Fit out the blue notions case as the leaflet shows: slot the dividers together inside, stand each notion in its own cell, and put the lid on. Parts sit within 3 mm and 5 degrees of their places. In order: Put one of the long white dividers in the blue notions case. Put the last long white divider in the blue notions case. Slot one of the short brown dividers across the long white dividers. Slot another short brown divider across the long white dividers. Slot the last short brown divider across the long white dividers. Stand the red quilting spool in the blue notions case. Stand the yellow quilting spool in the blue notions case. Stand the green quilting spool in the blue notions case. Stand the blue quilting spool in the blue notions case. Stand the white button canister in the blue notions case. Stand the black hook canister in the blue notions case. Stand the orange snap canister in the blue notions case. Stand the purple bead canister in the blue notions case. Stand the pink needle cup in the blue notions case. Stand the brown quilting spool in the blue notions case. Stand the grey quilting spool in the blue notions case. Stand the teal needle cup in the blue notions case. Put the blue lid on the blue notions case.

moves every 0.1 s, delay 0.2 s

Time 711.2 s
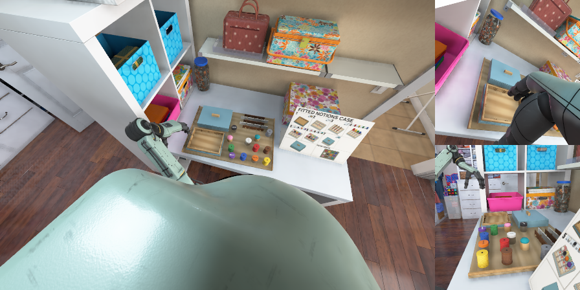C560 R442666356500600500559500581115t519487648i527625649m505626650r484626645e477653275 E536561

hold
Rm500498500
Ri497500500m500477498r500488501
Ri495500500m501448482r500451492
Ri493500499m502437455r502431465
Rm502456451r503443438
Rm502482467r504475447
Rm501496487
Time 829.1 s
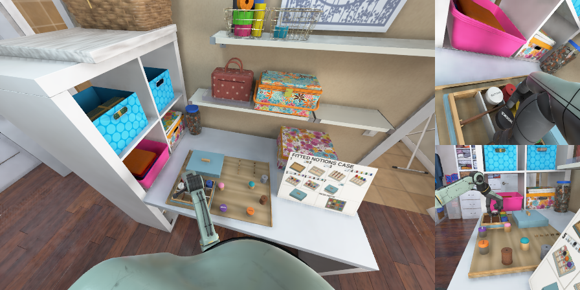C546 R458699357500600501458500591034t519520649i520593650m508553589r487549579e502666254 E533546

R540491485
R545495483
R549499481499499500500
R550500481
R551501481
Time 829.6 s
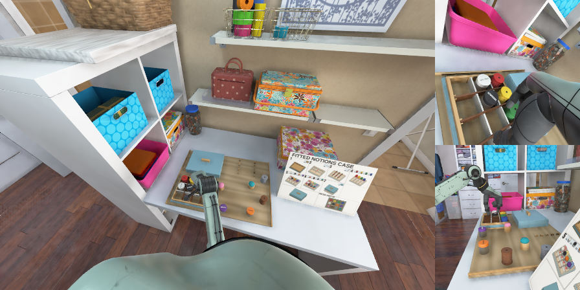C546 R477693350499600501458499591033t519520649i520592650m508552589r487549580e506667243 E533546

R551501481
R551501481
R551501481
R551500481
R550500481
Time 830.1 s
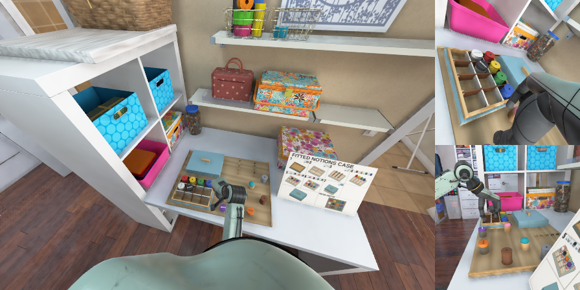C546 R505693339499600501457499590033t519520649i520592650m508552589r487549580e505667235 E533546

R550501481
R550501482498499499500
R547501483
R542502485
R532503488
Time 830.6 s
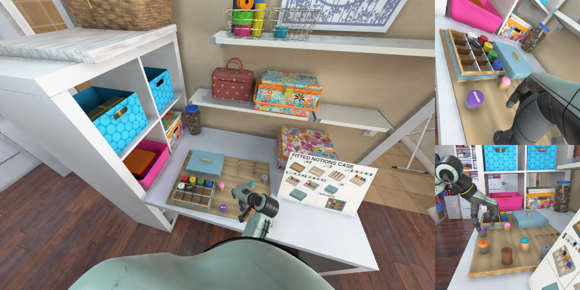C546 R533693329499600501456499590033t519520649i520592650m508552589r487549580e505667239 E533546

R521503492
R511502496
hold
hold
hold
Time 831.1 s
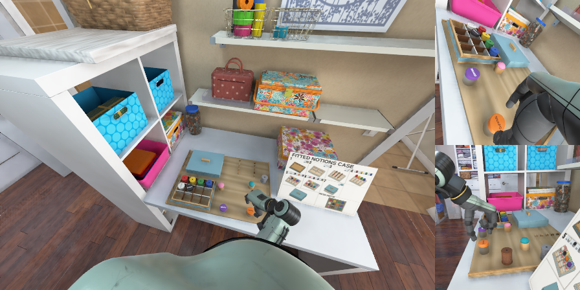C546 R545694324499600500456500590033t519520649i520592650m508552589r487549580e507667242 E533546

R500507501500500499500
R499515501t500502500i500498500
R499519500t500505500i500495500
R499519500t500505500i500495500
R499515500t500505500i500495500
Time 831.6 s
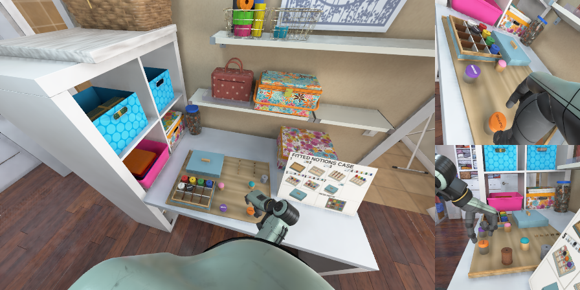C546 R545698324500600500456500590032t519521649i520591650m508552589r487549580e506667240 E533546

R500508500t500504500i500495500
R501503500t500504500i500495500
Rt500504500i500495500
Rt500502499i500497499
Rt501505499i501494499m500500498r500500498
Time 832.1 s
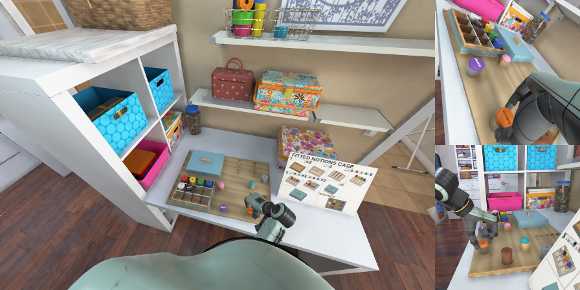C546 R545704324500600500456500590023t519527649i520584650m508552589r487549580e505667239 E533546

Rt501509498i502490498m500499496r500500496
Rt500510498i501490498
R499499500t500511498i501490498m500500496r500500497
R499492500m500500496r500500497
R499484500t501511498m500500496r500500497
R494475503m500500496r500500497
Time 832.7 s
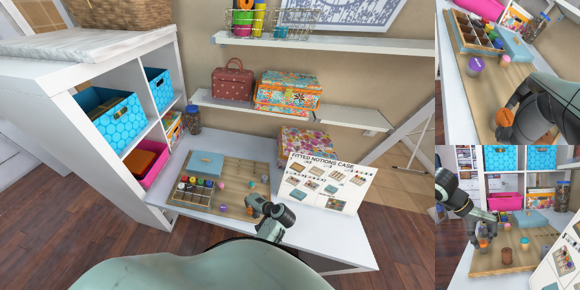C546 R545703324500600500456500590021t519528649i520582650m508552583r487549574e505667239 E533546

R486470506m500500496r500501497
R474475511500500500500
R464483515m500501497r500501497
R458490517
R455495518
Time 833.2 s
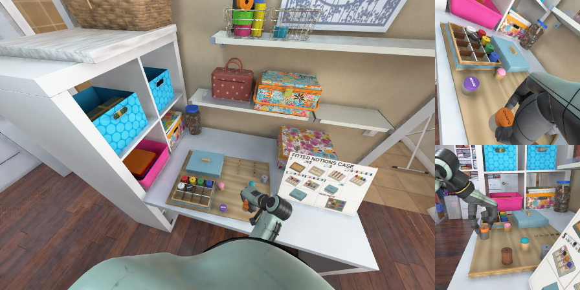C546 R536690328501600500456501590020t519528648i520583650m508552578r487550570e506667241 E533546

R454499519m500501499r500502499
R454500520
R453500520
R453500520
R453500520
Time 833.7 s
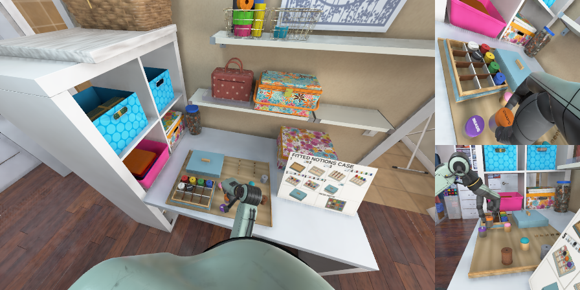C546 R508689339501600499456501590021t519528648i520583650m508554576r487552568e506667240 E533546

R453500519
R454500519
R456501519
R459502518
R463504515501500501500
